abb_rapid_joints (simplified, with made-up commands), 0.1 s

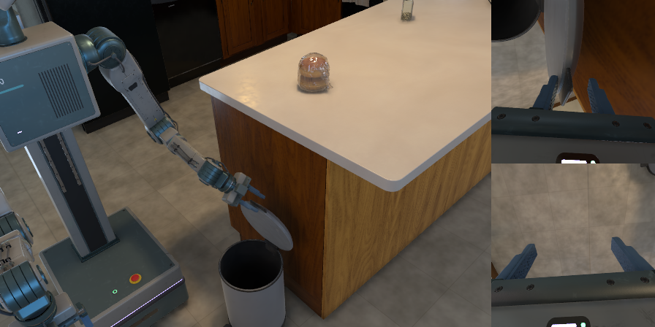R joints 48 0 68 0 -115 0, 724 -240 809, 0 0 -100, 0 100 0, 110. L joints -9 19 101 -20 -65 18, 490 471 600, 47 54 -69, -24 84 49, 43. Torso joints 641. Camera 1357 -173 1590, -65 46 -60, 63 77 -9
T_ROB_R: MoveAbsJ [48.1,0.0,67.5,0.0,-115.5,0.0], v10, fine, tool0;
T_ROB_R: g_MoveTo 110.0;
T_ROB_L: MoveAbsJ [-9.0,19.2,101.2,-20.0,-65.2,18.2], v10, fine, tool0;
T_ROB_L: g_MoveTo 43.4;
Set_torso [640.9];

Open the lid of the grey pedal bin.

T_ROB_R: MoveAbsJ [48.1,0.0,67.5,0.0,-115.4,0.0], v10, fine, tool0;
T_ROB_L: MoveAbsJ [-8.8,26.7,98.7,-14.2,-65.4,27.6], v300, fine, tool0;
T_ROB_L: g_MoveTo 43.3;
